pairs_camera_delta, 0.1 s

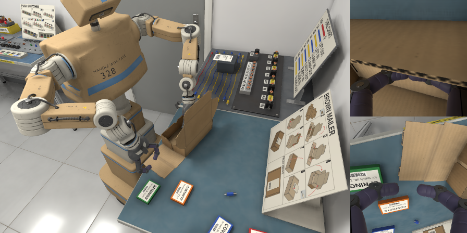R -85 187 870, 42 63 66, 50 -76 41, 23, tips 0 -21 130, 0 19 130. L 77 75 1059, 8 95 30, 65 -28 70, 0, tips 0 7 126, 0 -6 129. Base. Camera 1643, -8 -72 -69

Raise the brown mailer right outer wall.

R: position x=+0 y=+0 z=+0 rotation rx=+0.1 ry=+0.1 rz=+0.1 grip=+2 thumb thumb_x=+0 thumb_y=+0 thumb_z=+1 index index_x=+0 index_y=+2 index_z=+1 | L: position x=+0 y=+6 z=+6 rotation rx=-0.5 ry=-0.4 rz=+0.7 thumb thumb_x=+0 thumb_y=+2 thumb_z=+2 index index_x=+0 index_y=+1 index_z=+0 | base forward=+0 left=+0 turn_left=+0.0
